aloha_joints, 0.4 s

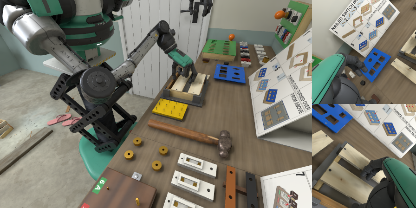R joints 55 8 -68 104 11 -101 70, 458 78 854, 1 -1 -100, 100 -3 1, 58, tips 15 11 124, 24 83 125, 6 83 125, -10 40 65, -21 39 59. L joints 59 94 -30 117 99 -70 4, 446 347 1078, 0 0 -100, -92 38 0, 58, tips 15 -10 124, 24 -84 126, 7 -83 125, -10 -40 66, -21 -39 59. Torso joints 230. Base. Camera 578 -522 1185, -31 72 -62, 93 38 -2
[1.028, 1.636, -0.521, 2.044, 1.736, -1.230, 0.069, 0.61, 0.015, -0.010, 0.124, 0.024, -0.084, 0.126, 0.007, -0.083, 0.125, -0.010, -0.040, 0.066, -0.021, -0.039, 0.059, 0.952, 0.147, -1.182, 1.819, 0.188, -1.763, 1.223, 0.60, 0.015, 0.011, 0.124, 0.024, 0.083, 0.125, 0.006, 0.083, 0.125, -0.010, 0.040, 0.065, -0.021, 0.039, 0.059, 0.230, 0.000, 0.000, 0.000]

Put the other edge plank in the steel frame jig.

[1.029, 1.636, -0.521, 2.045, 1.736, -1.230, 0.070, 0.61, 0.015, -0.009, 0.124, 0.024, -0.083, 0.126, 0.007, -0.083, 0.125, -0.010, -0.040, 0.066, -0.021, -0.039, 0.059, 0.942, 0.186, -1.230, 1.883, 0.093, -1.732, 1.261, 0.60, 0.015, 0.010, 0.124, 0.024, 0.083, 0.125, 0.006, 0.084, 0.126, -0.010, 0.040, 0.065, -0.021, 0.039, 0.060, 0.230, 0.000, 0.000, 0.000]
